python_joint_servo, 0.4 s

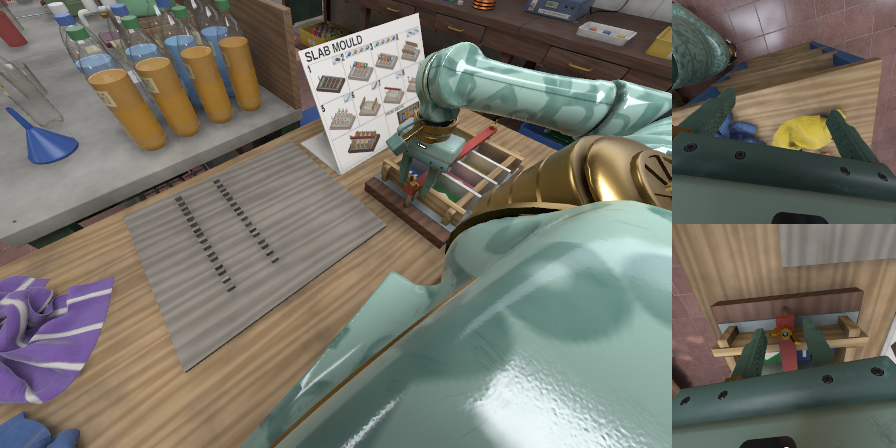R joints 121 112 -111 135 123 -117 -26, 270 -451 931, -1 -1 -100, 100 0 -1, 44. L joints 83 128 -72 117 135 -107 -10, 204 578 1013, 1 0 -100, 58 82 1, 110. Torso joints 283. Base. Head -48 54. Camera 137 -54 1309, 39 -44 -81, -74 -67 0
right.servo_j([2.105, 1.954, -1.937, 2.361, 2.142, -2.047, -0.453])
right.gripper.move(0.044)
left.servo_j([1.440, 2.228, -1.257, 2.046, 2.364, -1.871, -0.171])
left.gripper.move(0.110)
torso.move(0.283)
base.move(0.000, 0.000, 0.000)
head.move(-0.837, 0.943)

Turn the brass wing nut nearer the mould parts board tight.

right.servo_j([2.134, 1.955, -1.968, 2.362, 2.135, -2.058, -0.546])
right.gripper.move(0.014)
left.servo_j([1.443, 2.225, -1.267, 2.047, 2.356, -1.866, -0.172])
torso.move(0.286)
